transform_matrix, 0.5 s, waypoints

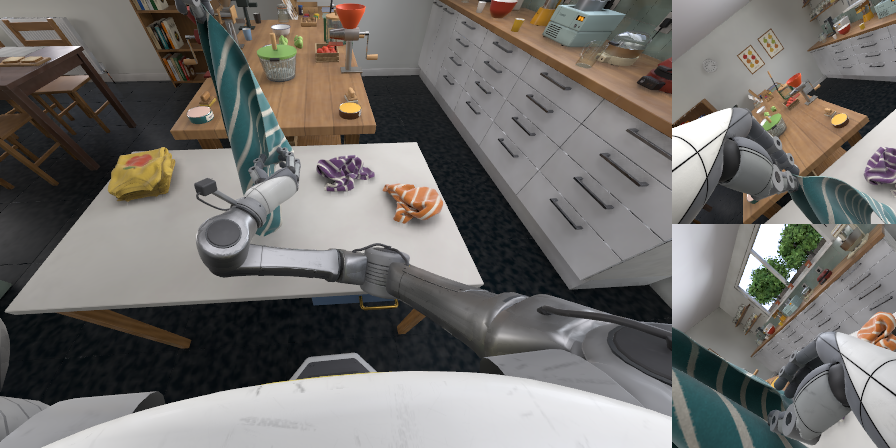R 566 104 1097, 97 23 -7, 23 -97 0, 24, tips 15 32 134, 25 72 135, 6 72 135, -11 70 131. L 605 160 1340, 26 -5 -97, -95 18 -26, 0, tips 17 -44 136, 26 -56 136, 6 -53 136, -12 -51 131. Base. Camera 129 -4 1411, 60 -5 -80, -9 -100 0
right matrix: 0.066 0.229 0.971 0.566 0.018 -0.974 0.228 0.104 0.998 0.002 -0.068 1.097; gripper: 0.024; thumb: 0.015 0.032 0.134; index: 0.025 0.072 0.135; middle: 0.006 0.072 0.135; ring: -0.011 0.070 0.131
left matrix: -0.190 -0.948 0.255 0.605 -0.982 0.183 -0.050 0.160 0.001 -0.260 -0.966 1.340; gripper: 0.000; thumb: 0.017 -0.044 0.136; index: 0.026 -0.056 0.136; middle: 0.006 -0.053 0.136; ring: -0.012 -0.051 0.131
base: 0.000 0.000 0.000

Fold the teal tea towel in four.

right matrix: 0.067 0.229 0.971 0.566 0.018 -0.973 0.228 0.104 0.998 0.002 -0.069 1.097; gripper: 0.022; thumb: 0.015 0.031 0.134; index: 0.024 0.069 0.134; middle: 0.006 0.070 0.134; ring: -0.011 0.068 0.131
left matrix: -0.191 -0.948 0.255 0.605 -0.982 0.184 -0.052 0.160 0.002 -0.260 -0.966 1.340; thumb: 0.020 -0.065 0.127; index: 0.022 -0.042 0.130; middle: 0.006 -0.046 0.132; ring: -0.012 -0.052 0.131
base: 0.000 -0.001 0.000
